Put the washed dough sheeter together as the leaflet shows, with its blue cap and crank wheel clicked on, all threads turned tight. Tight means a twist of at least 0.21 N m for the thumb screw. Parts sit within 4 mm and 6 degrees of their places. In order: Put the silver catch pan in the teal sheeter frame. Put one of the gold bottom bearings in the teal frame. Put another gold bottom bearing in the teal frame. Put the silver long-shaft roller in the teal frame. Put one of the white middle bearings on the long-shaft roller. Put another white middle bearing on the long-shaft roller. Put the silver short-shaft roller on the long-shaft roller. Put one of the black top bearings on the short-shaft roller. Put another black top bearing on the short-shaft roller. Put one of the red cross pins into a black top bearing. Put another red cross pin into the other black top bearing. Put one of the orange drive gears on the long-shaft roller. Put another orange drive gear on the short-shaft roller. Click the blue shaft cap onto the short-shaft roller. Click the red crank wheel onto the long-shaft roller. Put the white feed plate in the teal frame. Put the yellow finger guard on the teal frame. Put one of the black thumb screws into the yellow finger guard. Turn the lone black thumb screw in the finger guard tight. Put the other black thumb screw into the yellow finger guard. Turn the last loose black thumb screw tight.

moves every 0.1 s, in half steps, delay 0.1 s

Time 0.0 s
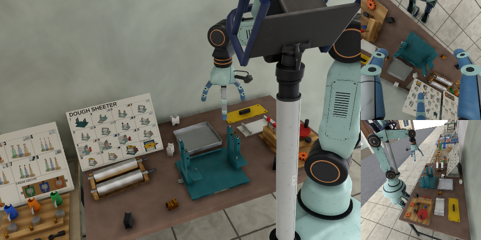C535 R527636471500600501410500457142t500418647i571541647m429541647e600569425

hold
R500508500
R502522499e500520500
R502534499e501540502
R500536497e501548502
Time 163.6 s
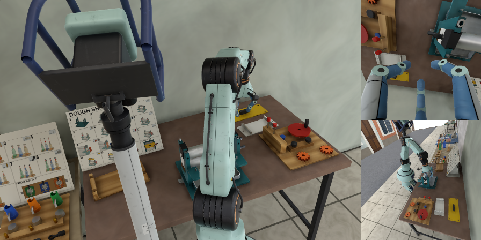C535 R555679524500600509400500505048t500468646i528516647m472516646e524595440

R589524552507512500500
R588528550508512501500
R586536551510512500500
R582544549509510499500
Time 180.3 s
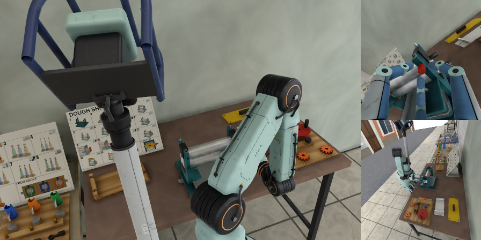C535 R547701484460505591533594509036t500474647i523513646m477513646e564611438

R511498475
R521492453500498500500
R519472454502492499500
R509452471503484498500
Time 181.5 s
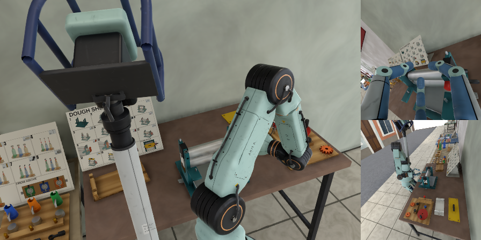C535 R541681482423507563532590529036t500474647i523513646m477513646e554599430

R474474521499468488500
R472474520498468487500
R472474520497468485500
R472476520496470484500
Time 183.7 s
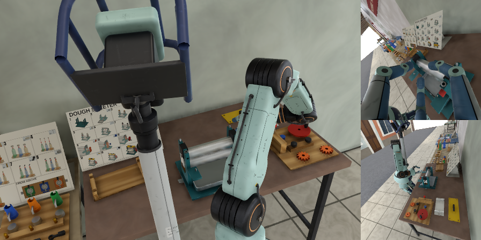C535 R545671486407529522536584541036t500474647i523513646m477513646e554594430

B481467500
B480465500
B480463500
B479462500
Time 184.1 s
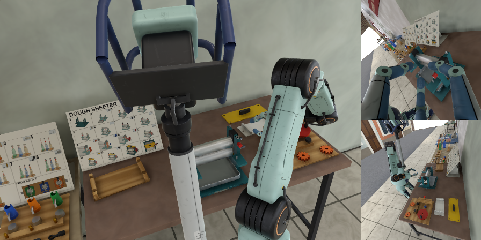C535 R562671482407529522536584541036t500474647i523513646m477513646e570594426

B479462500
B479462500
B479463500
B479464500
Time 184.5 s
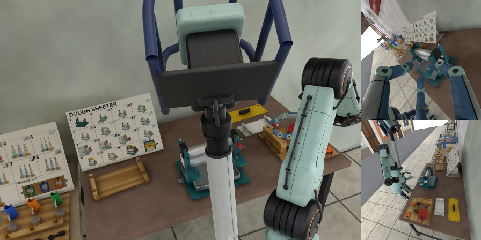C535 R581671478407529522536584541036t500474647i523513646m477513646e589594422

B481465500
B482467500
B483469500
B484472500
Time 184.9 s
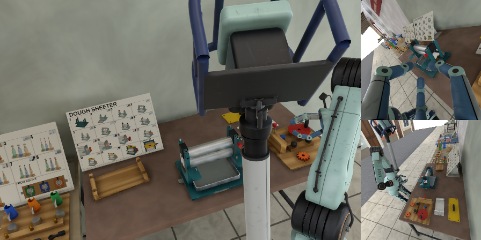C535 R598671475407529522536584541036t500474647i523513646m477513646e606594419

B485475500
B488478500
B490481500
B492485500
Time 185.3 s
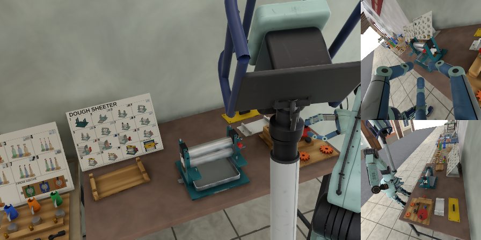C535 R610671472407529522536584541036t500474647i523513646m477513646e619594416

B494490500
B496494500
hold
hold
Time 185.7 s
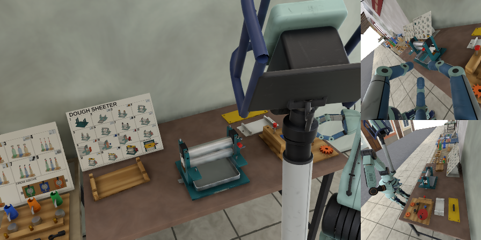C535 R614671471407529522536584541036t500474647i523513646m477513646e624594415

hold
R494508522499488491500
R490516541498476480500
R486520549497472475500
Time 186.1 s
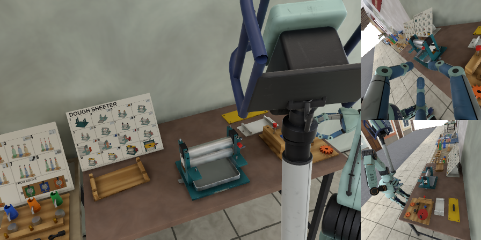C535 R613672474407533516537582543036t500474647i523513646m477513646e624594416

R485518550499474474500
R485518548501474474500
R485518548501474474500
R486518549503476473500
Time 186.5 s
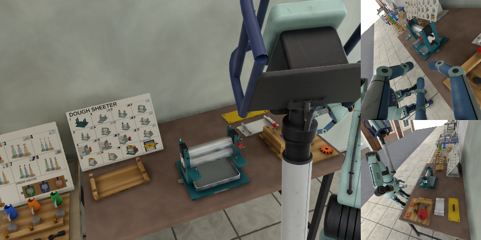C535 R610676483413549499542576549036t500474647i523513646m477513646e622599424

R485518550505476472500
R483518549506476474500
R485520548506476474500
R485520548509476474500
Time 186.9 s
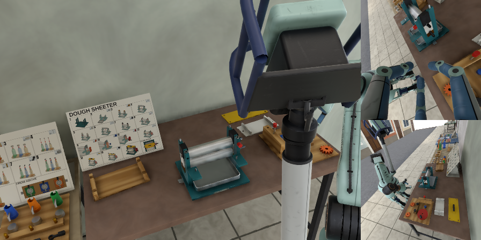C535 R607681495428568484546564561036t500474647i523513646m477513646e618605432

R483520549509476474500
R483520549510476473500
R482520547511478475500
R484518546513478473500
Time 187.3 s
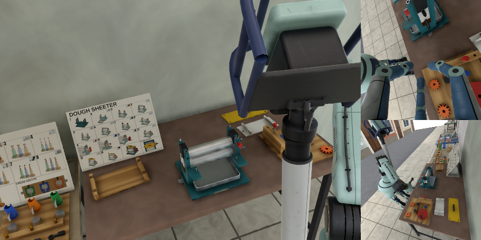C535 R604686505447581477545550573036t500474647i523513646m477513646e613611439

R485518548516478474500
R482520547516478474500
R482520547516478474500
R485522548517478476500
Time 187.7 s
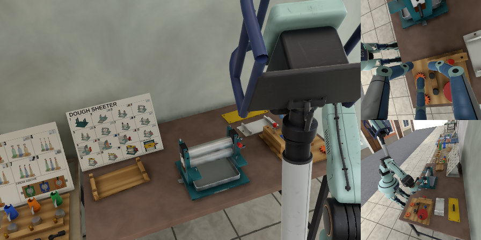C535 R601690516468592479540534585036t500474647i523513646m477513646e607617444

R484522546518478477500
R484520546520480476500
R482520547523480476500
R484520543520480480500
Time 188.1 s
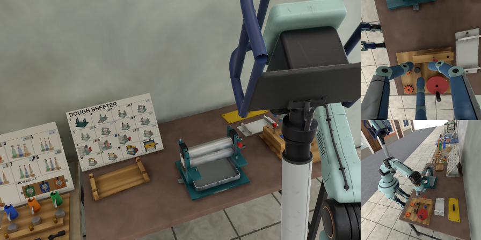C535 R599695527488599488530515594036t500474647i523513646m477513646e601621448

R487516537519484482500
R491510526513490488500
R495506513508494494500
hold
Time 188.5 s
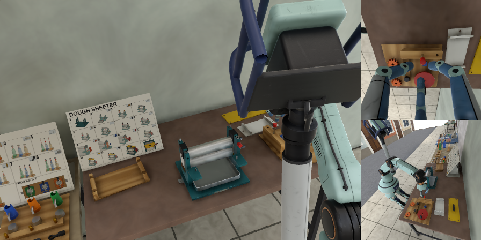C535 R596698534499600499521501598036t500474647i523513646m477513646e596622449

hold
R500500500502500499500
hold
hold
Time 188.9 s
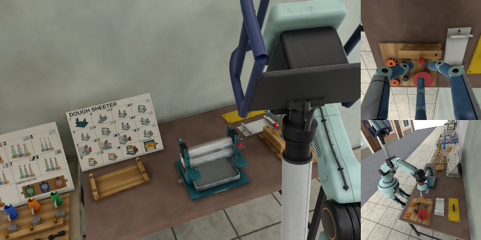C535 R596698534500600500520500598036t500474647i523513646m477513646e595622448

hold
hold
hold
R502500499
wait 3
R500522503
